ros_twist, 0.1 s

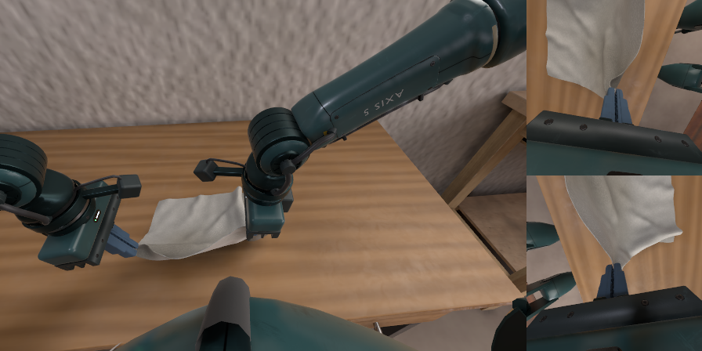R 342 -17 932, 11 17 -98, 99 -2 10, 2. L 328 198 929, 9 -17 -98, -100 0 -10, 2. Base. Head -7 45. Camera 110 -10 1295, 71 -8 -70, -12 -99 0

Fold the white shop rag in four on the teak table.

right_twist: {linear: {x: 0.092, y: -0.004, z: 0.127}, angular: {x: 0.00, y: 0.00, z: 0.00}}
right_gripper: {position: 0.005}
left_twist: {linear: {x: 0.101, y: 0.000, z: 0.128}, angular: {x: 0.00, y: 0.00, z: 0.00}}
left_gripper: {position: 0.004}
cmd_vel: {linear: {x: 0.000, y: 0.000}, angular: {z: 0.00}}
head: {pan: 0.00, tilt: 0.00}
